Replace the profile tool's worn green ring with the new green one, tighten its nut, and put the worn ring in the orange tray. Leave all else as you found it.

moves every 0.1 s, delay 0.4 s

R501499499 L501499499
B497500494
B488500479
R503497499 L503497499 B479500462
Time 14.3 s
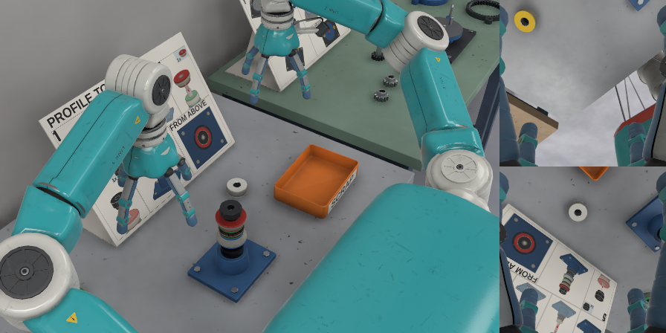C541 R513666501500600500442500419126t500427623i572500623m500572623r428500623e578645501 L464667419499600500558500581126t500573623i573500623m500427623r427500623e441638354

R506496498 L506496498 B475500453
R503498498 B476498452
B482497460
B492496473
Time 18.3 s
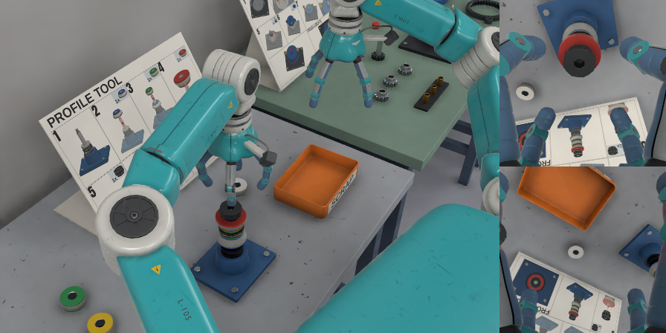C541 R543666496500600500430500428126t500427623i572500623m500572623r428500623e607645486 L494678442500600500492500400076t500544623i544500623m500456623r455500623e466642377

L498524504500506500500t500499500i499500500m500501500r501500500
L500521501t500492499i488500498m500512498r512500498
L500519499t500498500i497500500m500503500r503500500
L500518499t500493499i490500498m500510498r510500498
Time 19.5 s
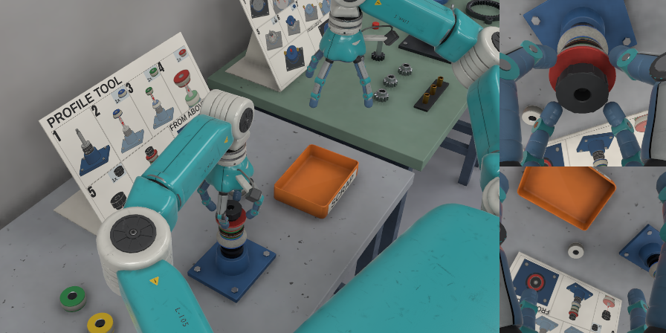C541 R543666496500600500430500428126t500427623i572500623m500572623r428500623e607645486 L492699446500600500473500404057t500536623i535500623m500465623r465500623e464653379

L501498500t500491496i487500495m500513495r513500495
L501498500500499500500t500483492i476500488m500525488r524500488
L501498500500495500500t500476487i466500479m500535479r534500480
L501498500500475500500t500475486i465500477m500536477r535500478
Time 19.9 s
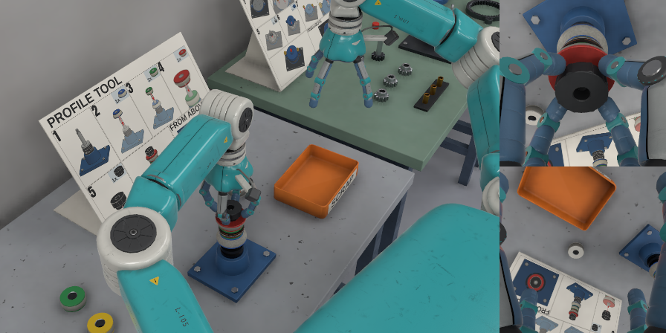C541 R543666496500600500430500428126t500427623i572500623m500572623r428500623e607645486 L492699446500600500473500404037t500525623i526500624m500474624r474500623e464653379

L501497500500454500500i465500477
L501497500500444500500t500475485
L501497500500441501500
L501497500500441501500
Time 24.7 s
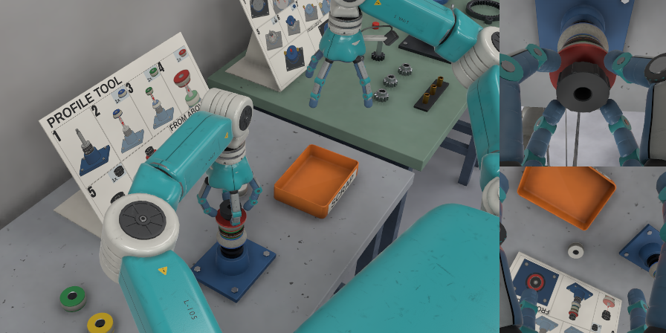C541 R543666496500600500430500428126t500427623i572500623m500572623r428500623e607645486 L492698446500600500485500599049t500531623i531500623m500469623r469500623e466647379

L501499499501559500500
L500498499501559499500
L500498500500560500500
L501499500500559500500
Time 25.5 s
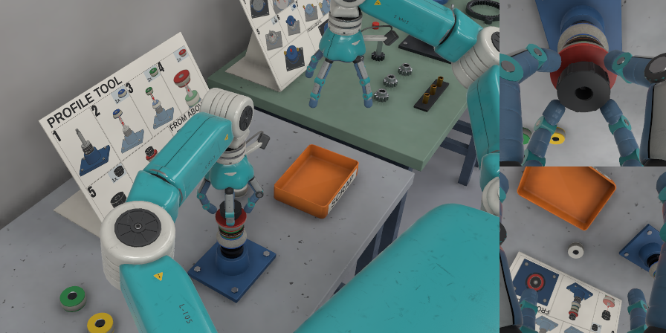C541 R543666496500600500430500428126t500427623i572500623m500572623r428500623e607645486 L492698447500600500600500492049t500531623i531500623m500469623r469500623e465651379

L501499500500560500500
L501498500500560500500
L501498499500555500500
L501499499500534500500
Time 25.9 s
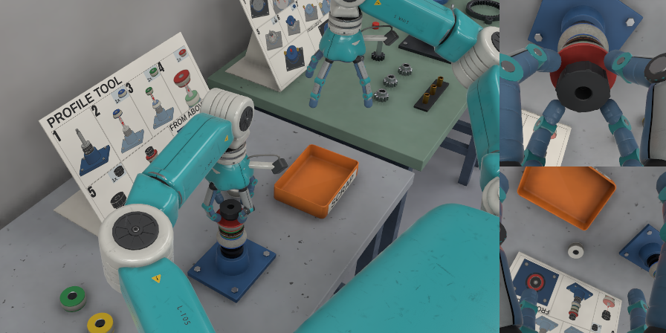C541 R543666496500600500430500428126t500427623i572500623m500572623r428500623e607645486 L492698446500600500556500417049t500531623i531500623m500469623r469500623e465652379

L500499499500512500500
hold
hold
Lt500495500i496500500m500503500r505500500
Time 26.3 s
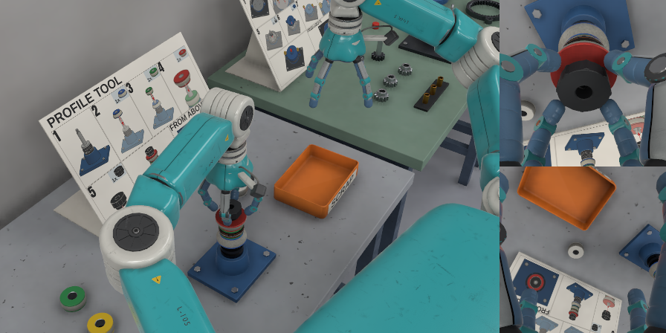C541 R543666496500600500430500428126t500427623i572500623m500572623r428500623e607645486 L492698447500600500477500403049t500531623i531500623m500469623r469500623e465653380

Li490500500m500511500
L501499499500499500500t500495500r506500500
L501499499500495500500t500495500i495500500m500505500r506500500
L501499500500475500500t500495500i501500500m500499500r506500500
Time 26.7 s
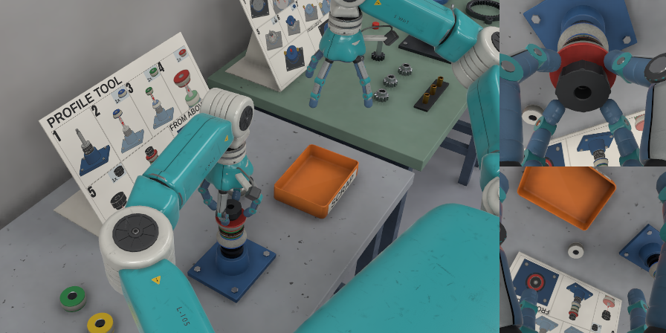C541 R543666496500600500430500428126t500427623i572500623m500572623r428500623e607645486 L492698446500600500473500404048t500531623i531500623m500469623r469500623e465653380

L501498500500454500500t500490496i485500494m500515494r514500494
L501498499500444500500t500483491i474500486m500526486r524500487
L501498499500441500500t500482491i473500486m500527486r525500486
L501498499500440500500t500486493i478500490m500521490r520500490
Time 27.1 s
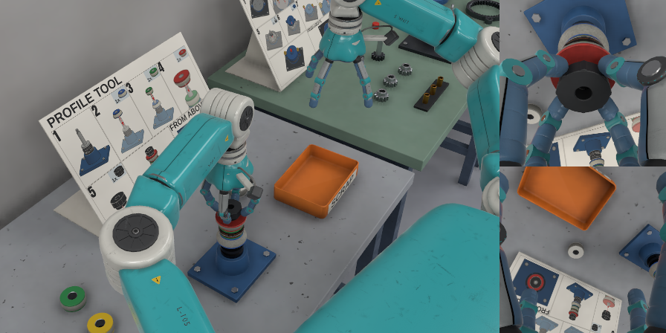C541 R543666496500600500430500428126t500427623i572500623m500572623r428500623e607645486 L492698446500600500481500402036t500525624i524500624m500476623r475500624e465653379

L501497499500440500500t500486493i478500490m500521490r520500490
L501497500499441500500i478500489
L502497500499441500500t500485493i477500489m500522489r521500489
L502497499500441501500t500483492i475500487m500524487r524500487
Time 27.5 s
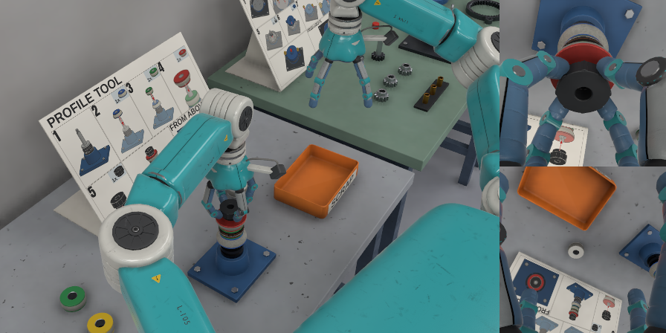C541 R543666496500600500430500428126t500427623i572500623m500572623r428500623e607645486 L492698446500600500561500421033t500524623i523500623m500477622r477500623e465652379

L502497499500441501500t500481490i472500484m500528484r527500484
L502497500500441500500t500479489i469500482m500531482r530500482
L501497500500440500500t500478488i468500480m500532480r531500481
L501497500500440500500t500478488
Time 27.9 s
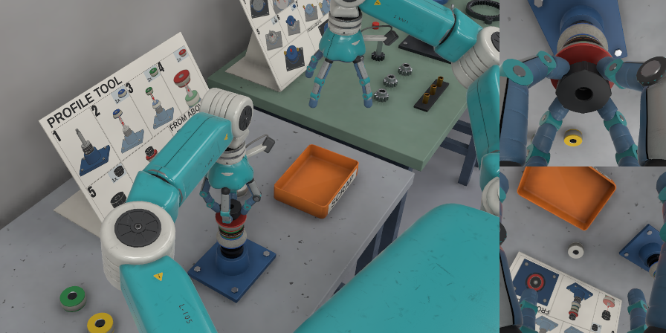C541 R543666496500600500430500428126t500427623i572500623m500572623r428500623e607645486 L492698446500600500600500498033t500524623i523500623m500477622r476500623e466651379

L501497500500441500500r532500480
L501496500500441500500
L501496500500440500500
L501496500500440500500i467499480m501533480r532499480
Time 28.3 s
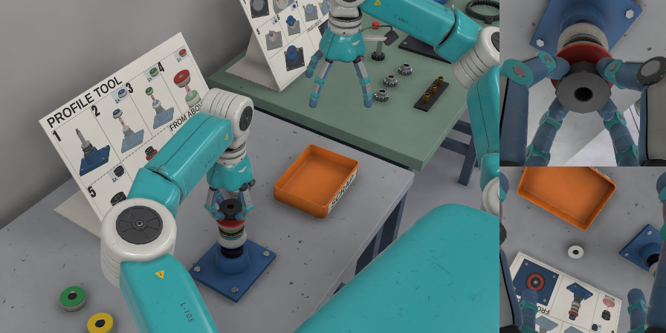C541 R543666496500600500430500428126t500427623i572500623m500572623r428500623e607645486 L492698446500600500564500577032t500523622i523500622m500477622r477500623e466649379

L501496500500441501500
L501496500500441500500
L501496500500441500500
L501496500500440500500
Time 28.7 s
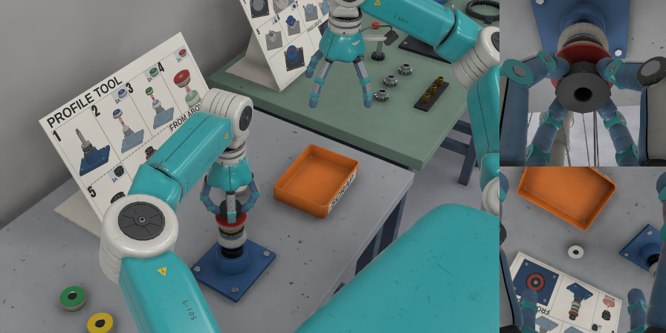C541 R543666496500600500430500428126t500427623i572500623m500572623r428500623e607645486 L492698446500600500479500598032t500523622i523500622m500477622r477500623e466647379

L501496500500440500500
L500496500500441500500
L500496500500441500500
L500496500500440501500
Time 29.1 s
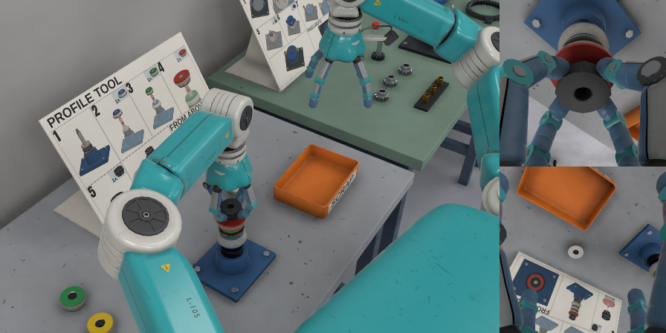C541 R543666496500600500430500428126t500427623i572500623m500572623r428500623e607645486 L492698446500600500411500545032t500523622i523500623m500478622r477500623e467644378

L500496500500444500500
L500496500500465500500i467499480m501532480r531499481
hold
Li467499480m501532480r531499481
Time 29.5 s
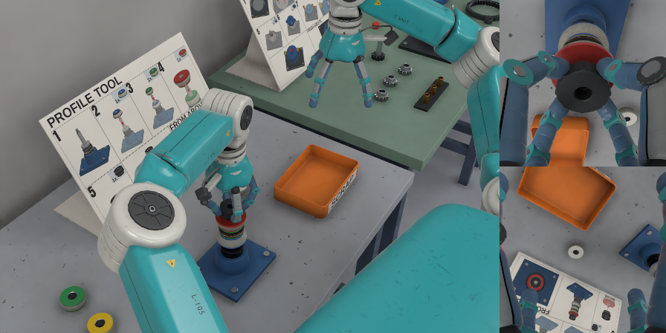C541 R543666496500600500430500428126t500427623i572500623m500572623r428500623e607645486 L492698446500600500409500458032t500523622i523500623m500478622r477500623e468642378

L500496499500500500500i467499480m501532480r531499481
Li467499480m501532480r531499481
Lt500483492i474499487m501525487r525499487
Lt500494498i490500497m500509497r509500497
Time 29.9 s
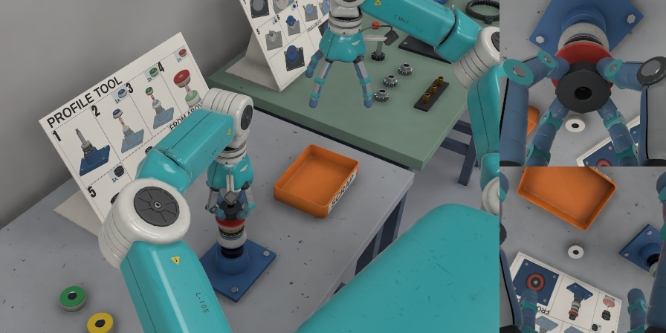C541 R543666496500600500430500428126t500427623i572500623m500572623r428500623e607645486 L492698446500600500434500425032t500523622i523500623m500478622r477500623e469640378

L500497499t500501500i501500500m500499500r499500500
L500498499500501500500t500502500i502500500m500498500r498500500
L500499499500505500500t500503499i503500499m500497499r497500499
L501500499500525500500t500504499i503500499m500497499r496500499
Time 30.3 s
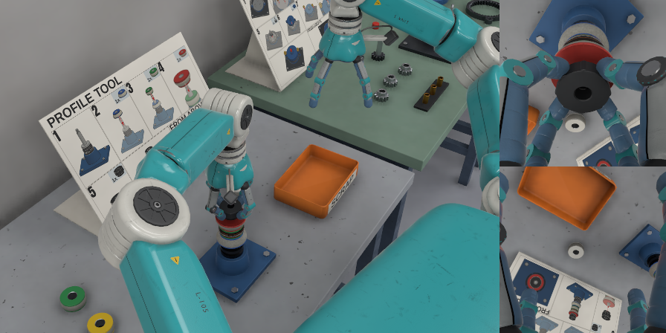C541 R543666496500600500430500428126t500427623i572500623m500572623r428500623e607645486 L492698446500600500434500425033t500524622i523500623m500477623r477500623e469639378

L501500499500547500500t500505500i505500500m500494500r495500500
L501499499500557500500t500503501
L501499499501558500500t500502501r497500501
L501499499501559500500
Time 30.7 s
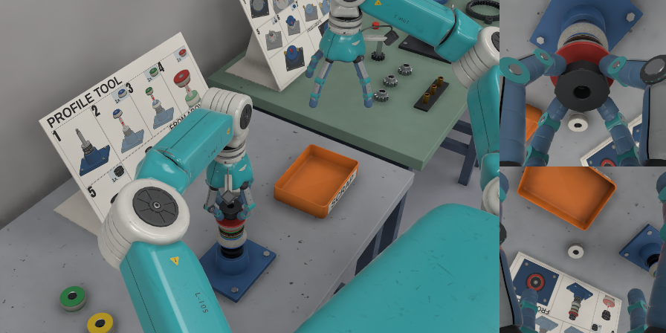C541 R543666496500600500430500428126t500427623i572500623m500572623r428500623e607645486 L492698446500600500428500430039t500527622i526500623m500474623r474500623e469640378

L501499499500559500500
L501499499500559500500
L501499499501560500500
L501498499501560500500
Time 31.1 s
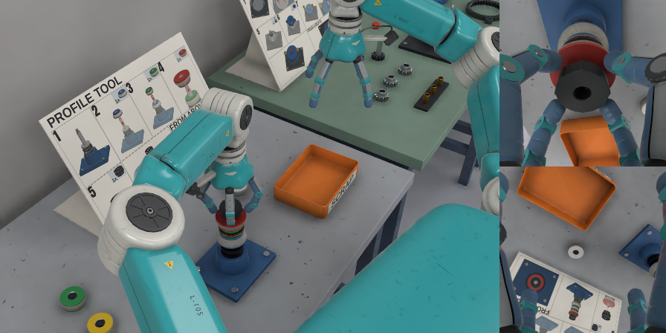C541 R543666496500600500430500428126t500427623i572500623m500572623r428500623e607645486 L492698446500600500400500507048t500531623i530500623m500469623r470500623e467643378

L501498499500559500500
L501499500500559500500
L501499500501559500500
L501498499501559500500
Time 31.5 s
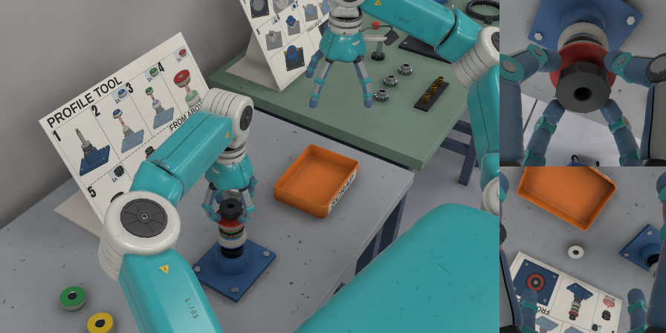C541 R543666496500600500430500428126t500427623i572500623m500572623r428500623e607645486 L492698446500600500444500583049t500531623i531500623m500469623r469500623e466645378

L501498499500559500500
L501499499500559500500
L500499499500560500500
L500498499501560499500
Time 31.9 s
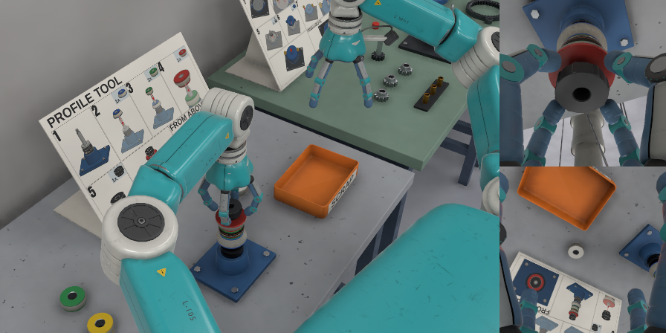C541 R543666496500600500430500428126t500427623i572500623m500572623r428500623e607645486 L492698446500600500529500596049t500531623i531500623m500469623r469500623e466648379

L501499500501559499500
L501499500500559500500
L501499499500559500500
L500498499500559500500
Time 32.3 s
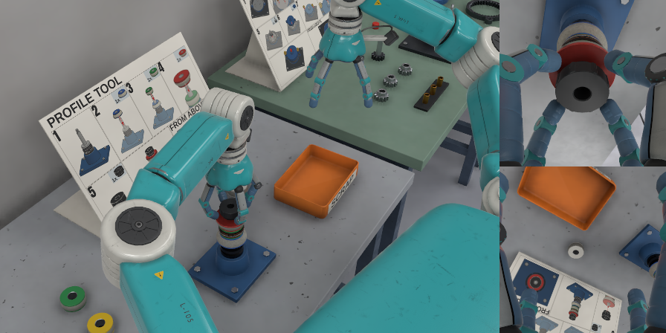C541 R543666496500600500430500428126t500427623i572500623m500572623r428500623e607645486 L492698446500600500593500536049t500531623i531500623m500469623r469500623e465650379

L500498499501559500500
L501498500501559500500
L501499500500559500500
L501499499500559500500
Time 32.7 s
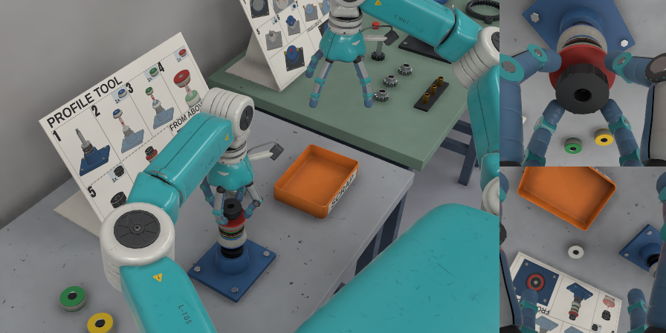C541 R543666496500600500430500428126t500427623i572500623m500572623r428500623e607645486 L492698446500600500592500460049t500531623i531500623m500469623r469500623e465651379

L501499499500555500500
L500498499500535500500
hold
hold
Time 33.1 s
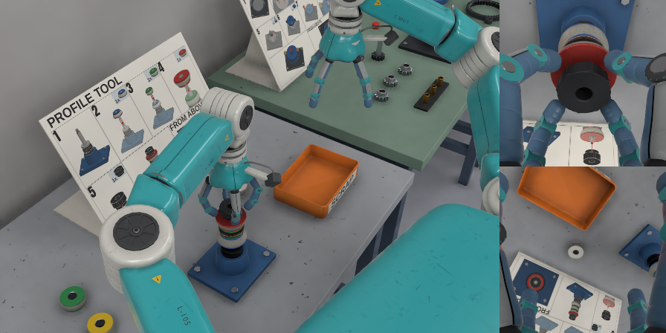C541 R543666496500600500430500428126t500427623i572500623m500572623r428500623e607645486 L492698447500600500515500401049t500531623i531500623m500469623r469500623e465653379

L501499499
Lt500496500i496500500m500504500r505500500
Lt500490500i495500500m500510500
Lt500495500i495500500m500510500r506500500
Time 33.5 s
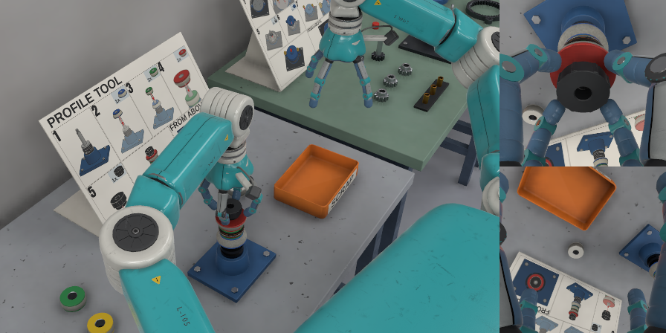C541 R543666496500600500430500428126t500427623i572500623m500572623r428500623e607645486 L492698446500600500473500404049t500531623i531500623m500469623r469500623e465653380

Lt500495500i495500500m500505500r506500500
L501498500501496500500t500500499i495500500m500500499r506500500
L501498499500475500500t500498499i499500499m500503499r502500499
L501499499500453500500t500488495i486500494m500517493r516500493
L501498499500443500500t500479490i473500485m500529485r528500484
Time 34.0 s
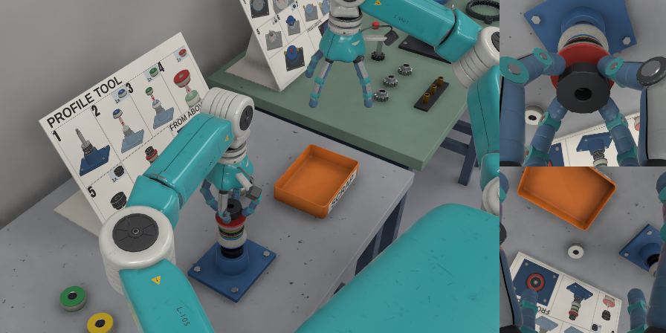C541 R543666496500600500430500428126t500427623i572500623m500572623r428500623e607645486 L492698446500600500474500404036t500525623i527500623m500475623r474500623e465653380

L501498499500441500500t500474486i467500479m500535478r535500477
L501498499500441500500t500481491i475500487m500528485r527500485
L501497499500441500500t500483492i478500489m500525487r524500487
L501497499499441500500r524500488
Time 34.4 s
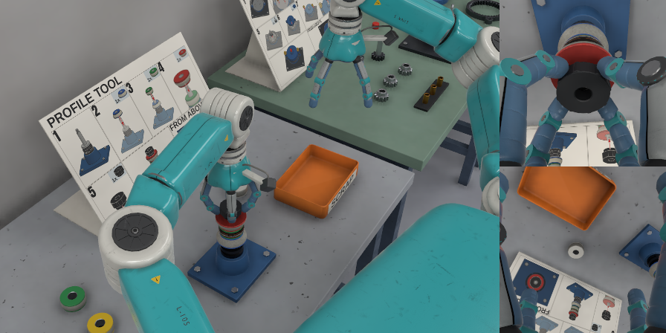C541 R543666496500600500430500428126t500427623i572500623m500572623r428500623e607645486 L492698446500600500521500402034t500524623i523500622m500477623r476500623e465653379

L501497499499441500500i477500489m500526487r525500487
L501497499500441500500t500480490i474500486m500529484r528500484
L501497499500441500500t500478489i472500484m500531482r531500482
L501497499500440500500t500477488i470500483m500532481r532500481
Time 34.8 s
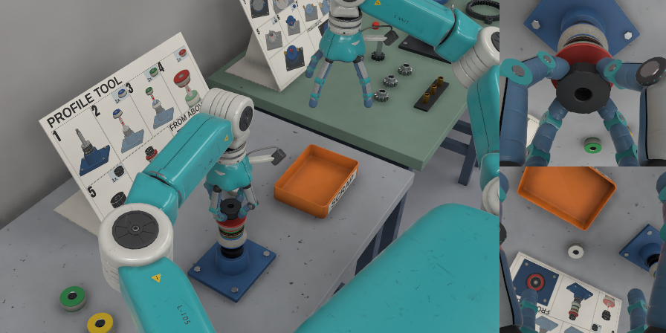C541 R543666496500600500430500428126t500427623i572500623m500572623r428500623e607645486 L492698446500600500589500455033t500523623i523500622m500477623r477500623e465651379

L501497499500440501500r531500481
L501497499500441500500t500478488i471500483
L501497499500441500500
L501497499499440500500
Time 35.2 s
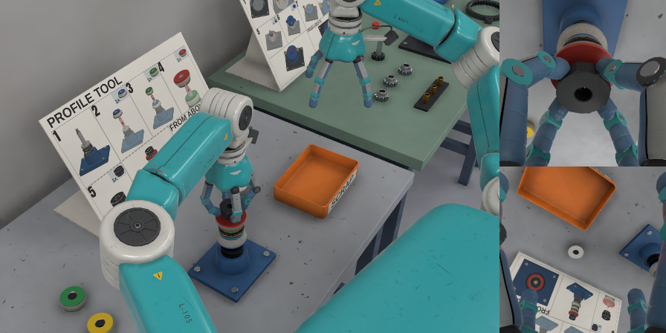C541 R543666496500600500430500428126t500427623i572500623m500572623r428500623e607645486 L492698446500600500591500541032t500523623i523500622m500477623r477500623e465650379

L501496499499440500500
L501496499500441500500
L501496499500441500500
L501496499500440500500
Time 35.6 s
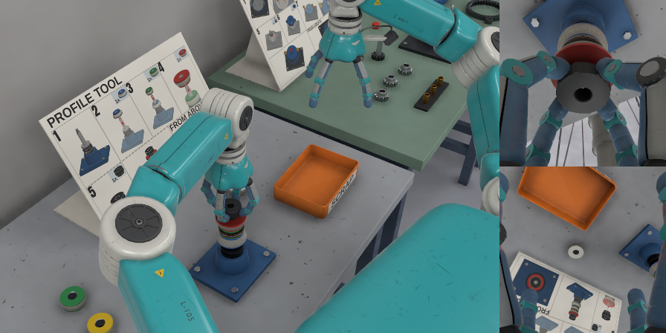C541 R543666496500600500430500428126t500427623i572500623m500572623r428500623e607645486 L492698446500600500524500597032t500523623i523500622m500477623r477500623e465648378

L501496499500441500500
L501496499500441500500
L501496500499440500500
L501496500499440500500
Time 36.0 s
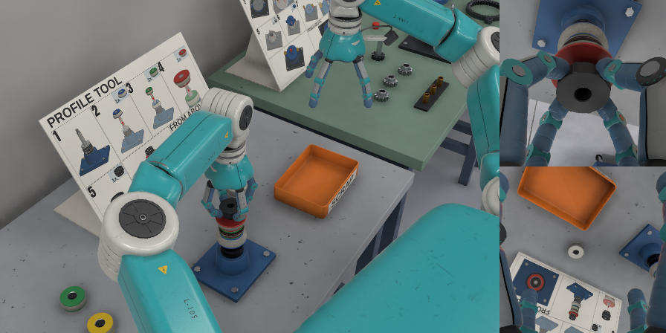C541 R543666496500600500430500428126t500427623i572500623m500572623r428500623e607645486 L492698446500600500439500579032t500523623i523500622m500477623r477500623e466646378

L501496499500441500500
L501496499500441500500
L501496499500445500500
L501496499500465501500
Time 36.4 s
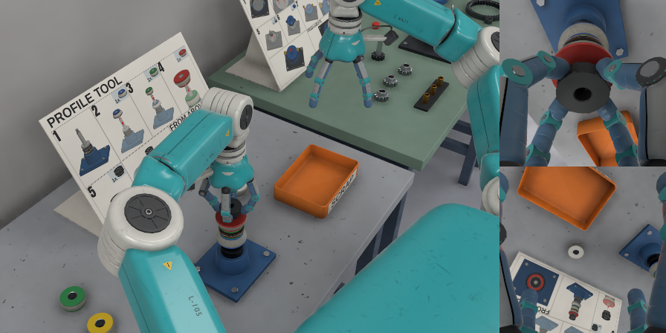C541 R543666496500600500430500428126t500427623i572500623m500572623r428500623e607645486 L492698446500600500400500502032t500523623i523500622m500477623r477500623e467643378

hold
L501496499500498500500
hold
Lt500483492i477500489m500525488r524500488
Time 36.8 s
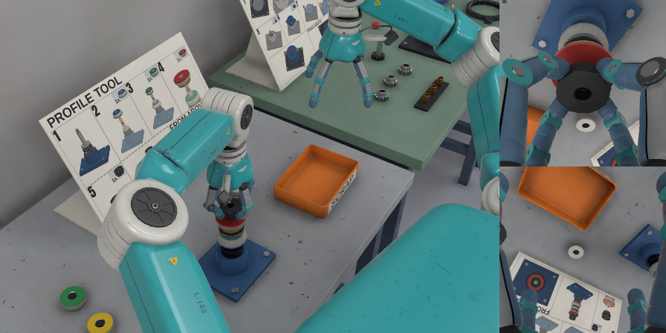C541 R543666496500600500430500428126t500427623i572500623m500572623r428500623e607645486 L492698446500600500431500428032t500523623i523500622m500477623r477500623e468640378

Lt500494498i492500497m500509497r509500497
L501497499t500501500i501500500m500499500r499500500
L501498499500501500500t500502500i502500500m500498500r498500500
L501499499500505500500t500503500i503500500m500497500r497500500
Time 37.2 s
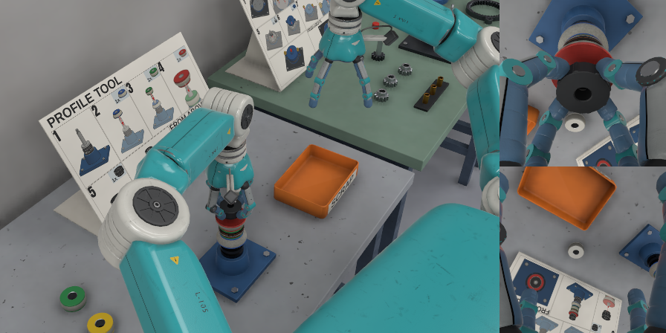C541 R543666496500600500430500428126t500427623i572500623m500572623r428500623e607645486 L492698446500600500434500425032t500523623i523500622m500477623r477500623e469639378

L501500499500525500500t500503499i503500499m500497499r497500499
L501500499500546500500t500505500i505500500m500495500r495500500
L500500499500556500500r496500500
L500499499500559500500
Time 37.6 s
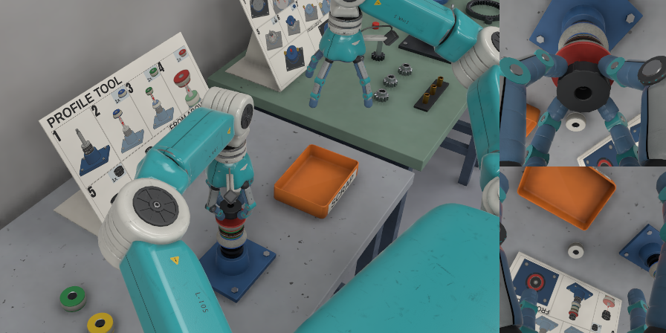C541 R543666496500600500430500428126t500427623i572500623m500572623r428500623e607645486 L492697446500600500433500426038t500526623i525500623m500475623r474500623e469639378

L501499500501560500500m500498500
L501499499501559500500i501500500
L501498499500559500500
L501498499500559500500
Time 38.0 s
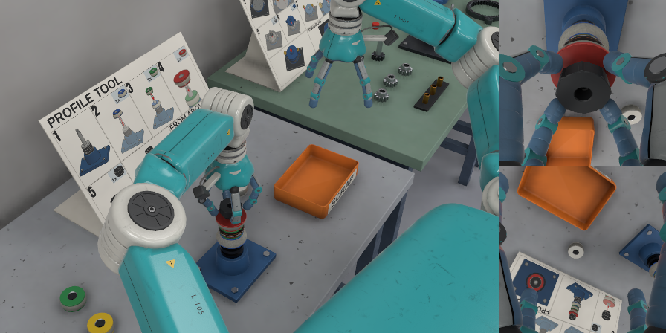C541 R543666496500600500430500428126t500427623i572500623m500572623r428500623e607645486 L492698446500600500401500485047t500530623i529500623m500470623r470500623e468642378

L501499499501559500500
L501499499501559500500
L500499500500559500500
L501499500500560500500
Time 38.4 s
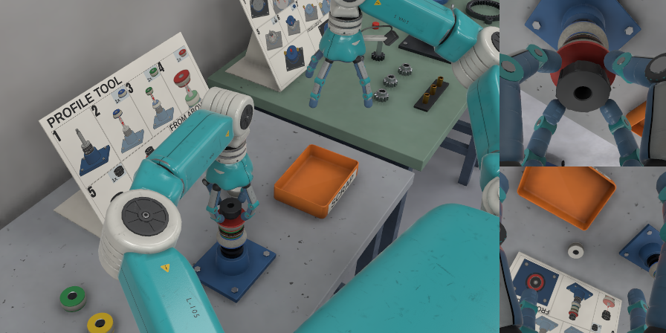C541 R543666496500600500430500428126t500427623i572500623m500572623r428500623e607645486 L492698446500600500427500568048t500531623i530500623m500469623r469500623e467645378

L501498499501560500500
L501498499501559500500
L500499499500559500500
L501499499500559500500
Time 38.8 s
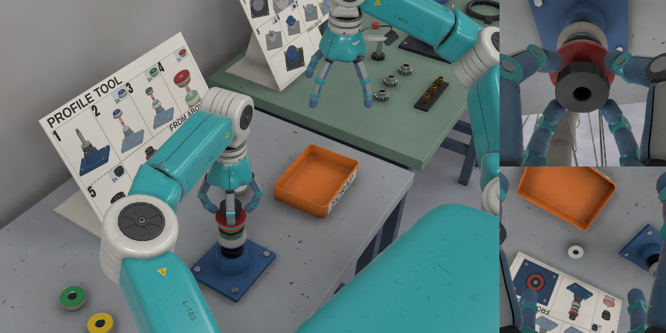C541 R543666496500600500430500428126t500427623i572500623m500572623r428500623e607645486 L492698446500600500507500600048t500531623i531500623m500469623r469500623e466647379

L501498500501559500500
L500498499501559500500
L501499499500560500500
L501499499500559500500
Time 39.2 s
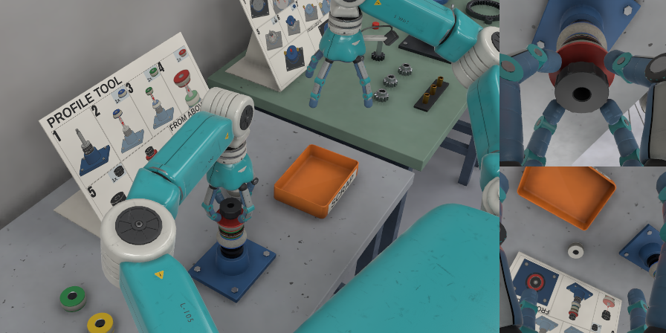C541 R543666496500600500430500428126t500427623i572500623m500572623r428500623e607645486 L492698446500600500583500556048t500531623i531500623m500469623r469500623e466649379

L501499499500559500500
L500498499500559500500
L501498500501559500500
L501498500501559500500
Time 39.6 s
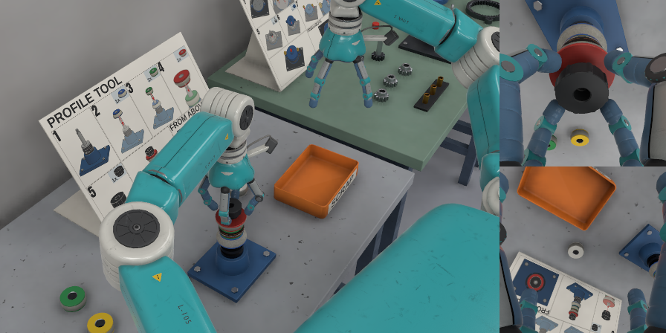C541 R543666496500600500430500428126t500427623i572500623m500572623r428500623e607645486 L492698446500600500595500470048t500531623i531500623m500469623r469500623e465651379

L500499499500560500500
L500499499500556500500
L501499499500534500500
L501498499500512500500
